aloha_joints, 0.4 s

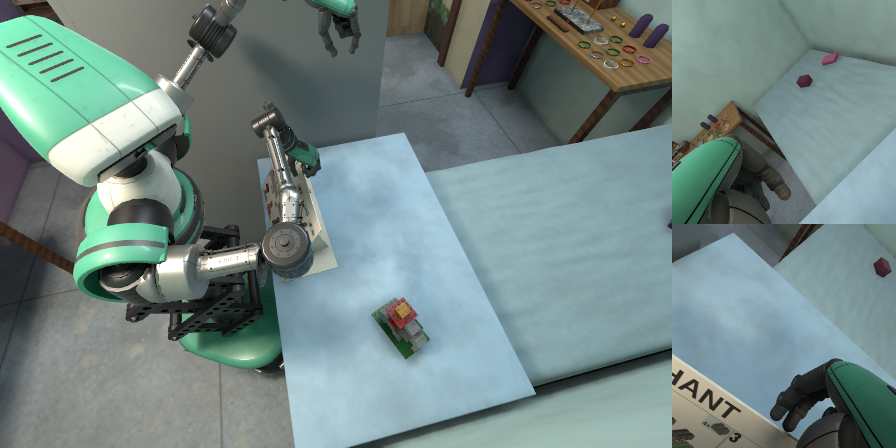R joints 99 11 -82 104 68 -98 87, 417 94 981, -22 -1 -98, 98 4 -22, 22, tips 15 28 125, 23 66 126, 6 64 126, -10 40 67, -22 39 59. L joints 128 36 -72 79 83 -93 31, 560 146 1301, 12 0 -99, -97 21 -11, 14, tips 15 -27 124, 15 -67 125, 7 -43 74, -10 -40 66, -21 -39 60. Torso joints 226. Base. Camera 379 -548 1697, 11 52 -85, 97 -24 -3
[2.233, 0.631, -1.258, 1.372, 1.448, -1.615, 0.540, 0.14, 0.015, -0.027, 0.124, 0.015, -0.067, 0.125, 0.007, -0.043, 0.074, -0.010, -0.040, 0.066, -0.021, -0.039, 0.060, 1.723, 0.196, -1.427, 1.814, 1.180, -1.702, 1.525, 0.23, 0.015, 0.028, 0.125, 0.023, 0.066, 0.126, 0.006, 0.064, 0.126, -0.010, 0.040, 0.067, -0.022, 0.039, 0.059, 0.226, 0.000, 0.000, 0.000]

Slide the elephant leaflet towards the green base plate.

[2.233, 0.631, -1.258, 1.372, 1.448, -1.615, 0.540, 0.14, 0.015, -0.026, 0.124, 0.015, -0.067, 0.125, 0.006, -0.044, 0.074, -0.010, -0.041, 0.065, -0.021, -0.039, 0.059, 1.720, 0.196, -1.429, 1.814, 1.176, -1.700, 1.526, 0.06, 0.015, 0.036, 0.125, 0.023, 0.056, 0.126, 0.006, 0.055, 0.126, -0.010, 0.040, 0.067, -0.021, 0.039, 0.059, 0.226, 0.000, 0.000, 0.000]
